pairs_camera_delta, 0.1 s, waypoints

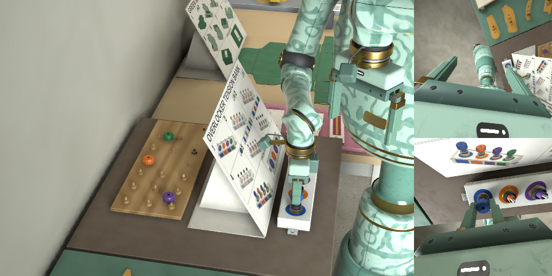R 216 137 1673, 0 85 53, 12 -53 84, 30. L 267 -25 1193, 1 85 53, -66 -39 64, 110. Base. Camera 1080, -1 -85 -53

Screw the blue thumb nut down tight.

R: position x=+1 y=+0 z=-2 rotation rx=+0.0 ry=+2.3 rz=+1.4 grip=-9 | L: position x=-1 y=+1 z=+0 | base forward=+0 left=+0 turn_left=+0.1
